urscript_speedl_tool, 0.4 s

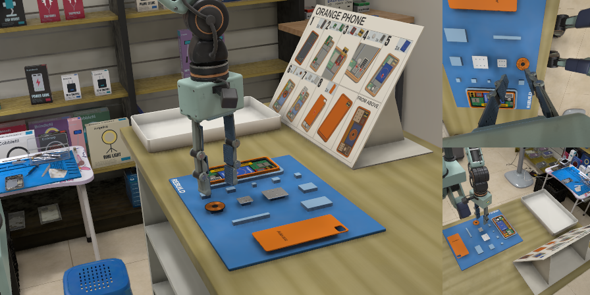R -34 412 912, 0 100 1, -80 0 -60, 45. Camera 467, -2 36 93, 100 7 0

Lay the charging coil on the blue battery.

speedl(in_tool([0.049, 0.052, 0.022, -0.01, 0.02, 0.66]), a=5)
rq_move(171)
